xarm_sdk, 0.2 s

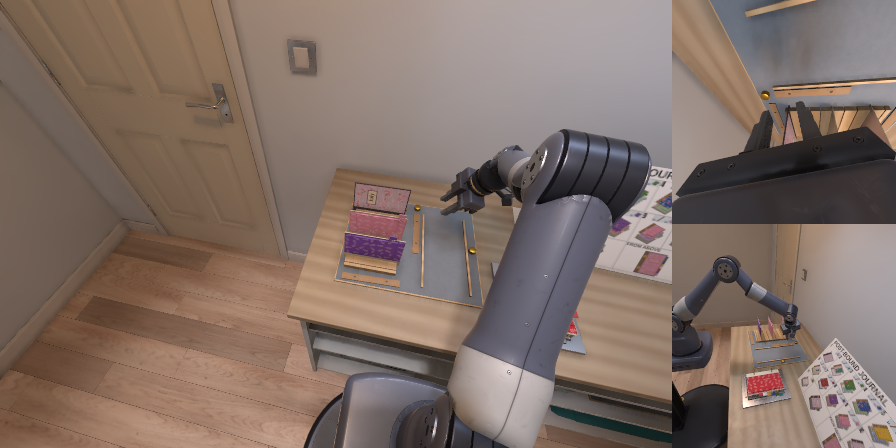R 652 -17 120, 21 39 -90, -96 -8 -26, 36. Base. Camera 16 170 731, 62 14 -77, 22 -97 0
arm.set_servo_cartesian([651.9, -16.8, 120.4, -163.9, 21.0, -79.1])
arm.set_gripper_position(279)
base.move(0.0, 0.0, 0.0)

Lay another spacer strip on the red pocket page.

arm.set_servo_cartesian([678.8, 23.3, 107.8, -171.0, 21.0, -84.1])
base.move(0.0, -0.1, 0.0)
